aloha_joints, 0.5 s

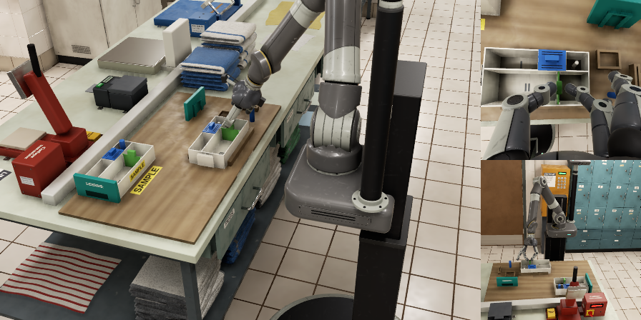R joints 89 26 49 131 -16 8 57, 473 -303 985, 49 -8 -87, -6 -100 6, 14, tips 0 -20 175, 30 95 176, 0 18 178, -30 97 176. Torso joints 802. Base. Camera -147 1277 1946, 29 -78 -56, -95 -32 -5
[1.556, 0.458, 0.854, 2.285, -0.280, 0.138, 0.992, 0.09, 0.000, -0.020, 0.175, 0.030, 0.095, 0.176, 0.000, 0.018, 0.178, -0.030, 0.097, 0.176, 0.802, 0.000, 0.000, 0.000]

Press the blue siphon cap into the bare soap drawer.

[1.456, 0.394, 0.695, 2.177, -0.222, 0.252, 1.126, 0.23, 0.000, -0.031, 0.175, 0.030, 0.124, 0.158, 0.000, 0.028, 0.178, -0.030, 0.124, 0.158, 0.802, 0.000, 0.000, 0.000]
